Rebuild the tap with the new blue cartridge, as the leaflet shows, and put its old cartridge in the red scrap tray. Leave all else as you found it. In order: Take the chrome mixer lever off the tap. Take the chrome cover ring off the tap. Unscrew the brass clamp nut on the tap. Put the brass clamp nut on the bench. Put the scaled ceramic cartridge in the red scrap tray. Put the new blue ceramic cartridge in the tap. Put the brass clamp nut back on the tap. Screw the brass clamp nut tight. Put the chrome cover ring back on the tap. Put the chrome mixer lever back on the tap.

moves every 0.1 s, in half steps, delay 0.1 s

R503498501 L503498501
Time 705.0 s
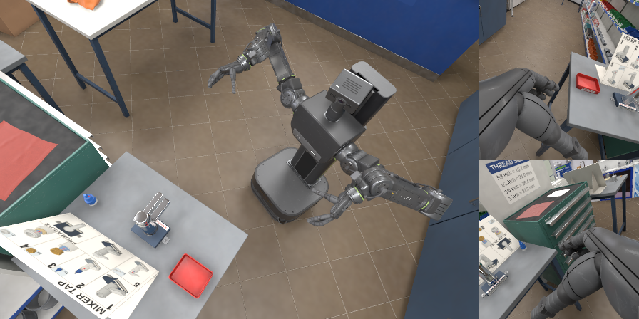C562 R503690427477550417404503528080t513490603i518589604m503590605r489590602l476588586e557700522 L579696314420554528519479596081t513510603i518411604m503411605r489410602l476412586e688699320

hold
R503492501e500492500 L503492501e500492500
R501484502e500486500 L501484502e500484500
R501474502e500474500 L501474502e500474500
R501464502e500466500 L501464502e500466500
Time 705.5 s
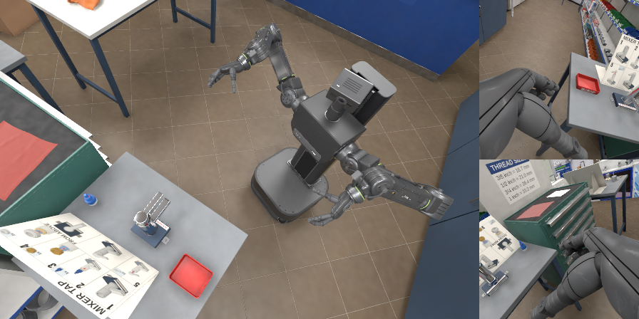C562 R503689427477550417404503528080t513490603i518589604m503590605r489590602l476588586e557698522 L579694314420554528519479596081t513510603i518411604m503411605r489410602l476412586e688697320

R503454501e500456500 L503454501e500456500
R503444501e500448500 L503444501e500448500
R503436501e502440499 L503436501e499440503
R503430501e504436498 L503430501e499436503
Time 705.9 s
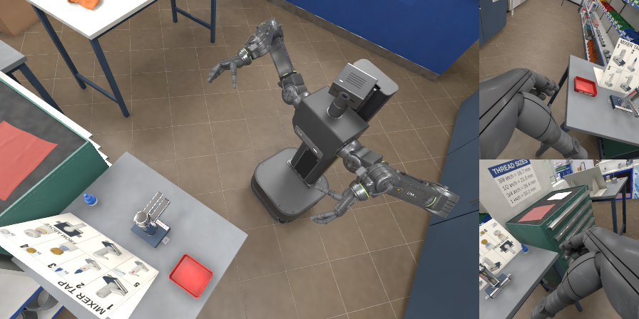C562 R503680427478550417404503528080t513490603i518589604m503590605r489590602l476588586e557690522 L579685313420554528519479596081t513510603i518411604m503411605r489410602l476412586e688690320

R501432502e504436498 L503432501e499436503
R501436502e502440499 L503436501e500440500
R503440501e500442500 L501440502e500442500
R503442501e500444500 L501442502e500442500
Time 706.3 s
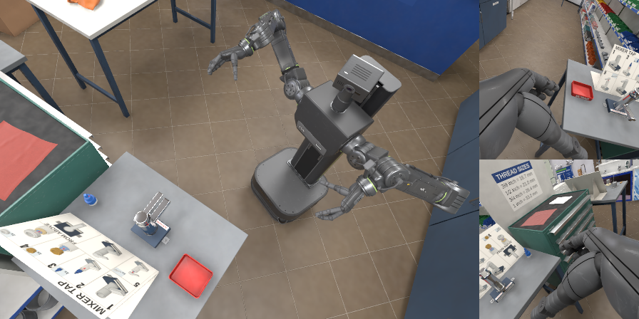C562 R503671427477550417404503528080t513490603i518589604m503590605r489590602l476588586e557680522 L579676313420554528519479596081t513510603i518411604m503411605r489410602l476412586e688680321

R503444501e498446501 L501444502e500444500
R503442501e500444500 L504442503e500444500
R503444501e500444500 L504444503e500444500
R503442501e500442500 L503440501e500442500
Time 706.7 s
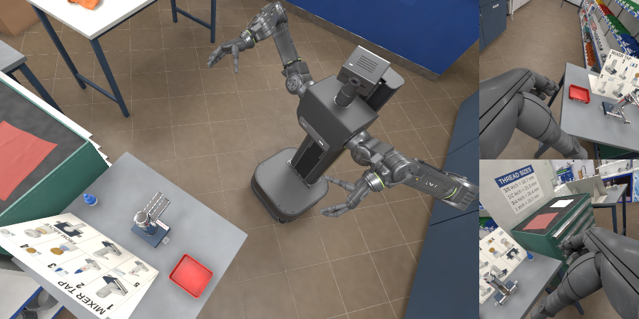C562 R503661427477550417404503528080t513490603i518589604m503590605r489590602l476588586e557672522 L579667314420554528519479596081t513510603i518411604m503411605r489410602l476412586e688671321

R502442504e501444502 L503442501e500442500
R502442504e501444502 L501442502e500444500
R501444502e500444500 L501444502e500444500
R503444501e500444500 L501444502e500444500
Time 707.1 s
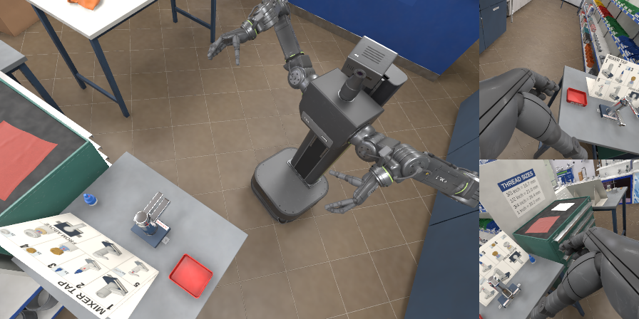C562 R503653427478550417404503528080t513490603i518589604m503590605r489590602l476588586e557663522 L579658314420554528519479596081t513510603i518411604m503411605r489410602l476412586e688663321

R503444501e500444500 L503444501e500444500
R503444501e500444500 L503444501e502446499
R503444501e498444501 L503444501e502446499
R503440501e500442500 L503440501e500442500
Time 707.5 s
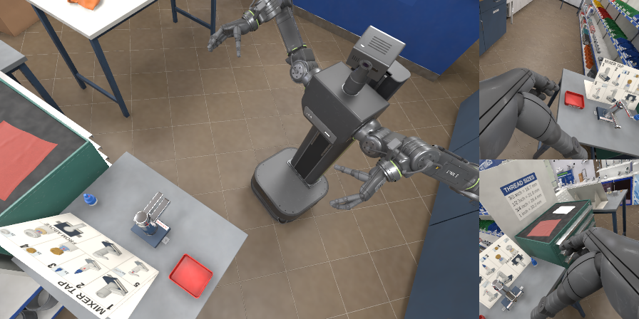C562 R503645427477550417404503528080t513490603i518589604m503590605r489590602l476588586e557655522 L579651313420554528519479596081t513510603i518411604m503411605r489410602l476412586e688654321

R503440501e500442500 L503440501e500442500
R502440504e500442500 L504440503e500442500
R502440504e500442500 L504440503e500442500
R504442503e500444500 L502442504e500442500
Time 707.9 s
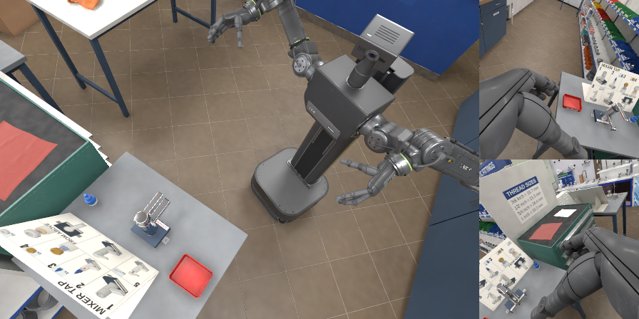C562 R503636427477550417404503528080t513490603i518589604m503590605r489590602l476588586e557646522 L579642313420554528519479596081t513510603i518411604m503411605r489410602l476412586e688645321

R503440501e500442500 L501440502e500442500
R503442501e500444500 L501442502e500444500
R503442501e500442500 L503442501e500444500
R503442501e500444500 L503442501e500444500
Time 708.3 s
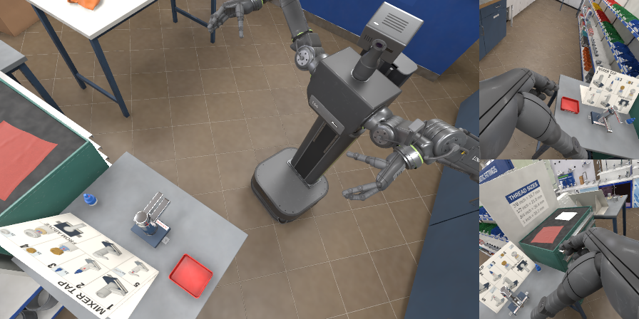C562 R503627427477550417404503528080t513490603i518589604m503590605r489590602l476588586e557637522 L579633314420554528519479596081t513510603i518411604m503411605r489410602l476412586e688636321

R503442501e500444500 L503442501e500444500
R503444501e500444500 L503444501e500444500
R501442502e500444500 L503442501e500444500
R501442502e500444500 L504442503e500444500
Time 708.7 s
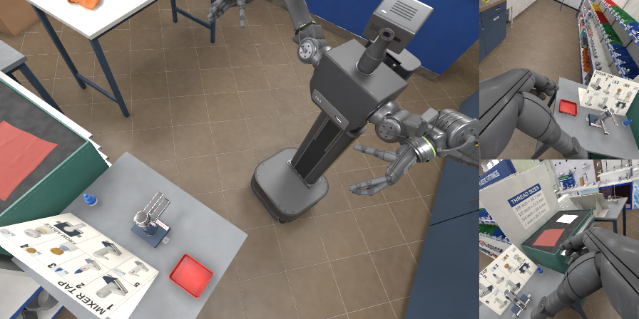C562 R503619427477550417404503528080t513490603i518589604m503590605r489590602l476588586e557628522 L579624313420554528519479596081t513510603i518411604m503411605r489410602l476412586e688628321

R504444503e500446500 L504444503e500444500
R504444503e500446500 L502444504e500446500
R504446503e500446500 L501446502e500446500
R503446501e500446500 L503446501e500446500
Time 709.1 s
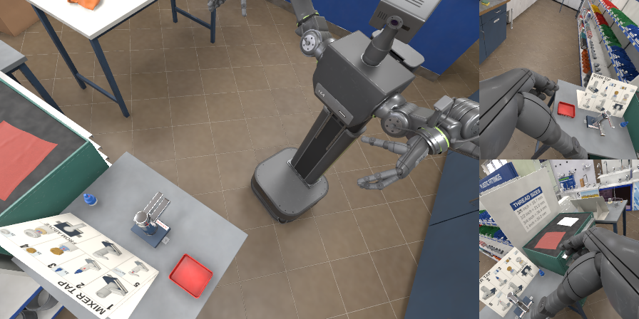C562 R503609427477550417404503528080t513490603i518589604m503590605r489590602l476588586e557620522 L579615314420554528519479596081t513510603i518411604m503411605r489410602l476412586e688619321

R503450501e498448501 L503450501e501448497
R503456501e495452504 L503456501e503452496
R503464501e495462504 L503464501e503462496
R501474502e496474502 L503474501e501474497
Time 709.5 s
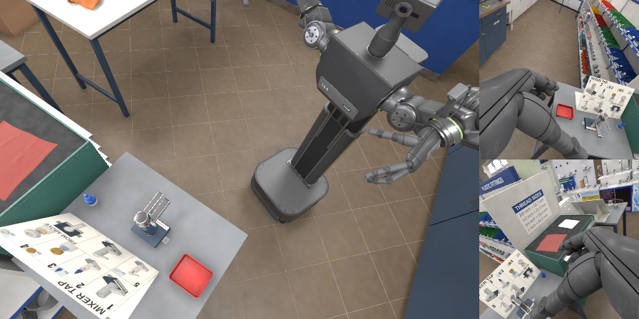C562 R503603427478550417404503528080t513490603i518589604m503590605r489590602l476588586e557612522 L579609313420554528519479596081t513510603i518411604m503411605r489410602l476412586e688612320

Re500484500
hold
hold
hold
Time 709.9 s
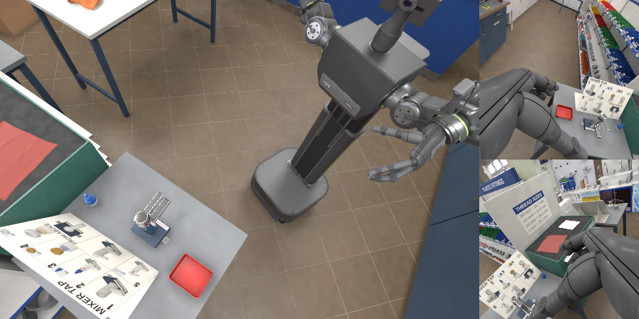C562 R502602427478550417404503528080t513490603i518589604m503590605r489590602l476588586e557610522 L579607313420554528519479596081t513510603i518411604m503411605r489410602l476412586e688610320

R504498503
B505497504
R504498503 B513492510
B523487517
B532482523
